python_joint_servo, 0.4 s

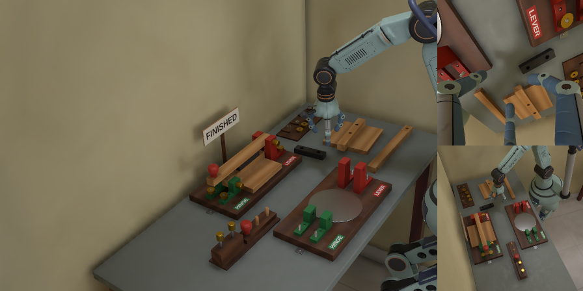R joints 1 4 113 -8 52 77, 391 -36 147, 1 -12 -99, 29 -95 11, 74, tips 0 -53 147, 36 20 143, -36 21 144. Torso joints 181. Base. Camera 45 1612 1150, 36 -77 -52, -92 -37 -9
arm.servo_j([0.017, 0.068, 1.975, -0.144, 0.909, 1.343])
arm.gripper.move(0.074)
arm.move_thumb(0.000, -0.053, 0.147)
arm.move_index(0.036, 0.020, 0.143)
arm.move_middle(-0.036, 0.021, 0.144)
torso.move(0.181)
base.move(0.000, 0.000, 0.000)

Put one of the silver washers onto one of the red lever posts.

arm.servo_j([0.230, 0.296, 1.736, -0.004, 0.874, 0.566])
arm.gripper.move(0.040)
arm.move_thumb(0.000, -0.035, 0.136)
arm.move_index(0.019, 0.011, 0.132)
arm.move_middle(-0.020, 0.012, 0.133)
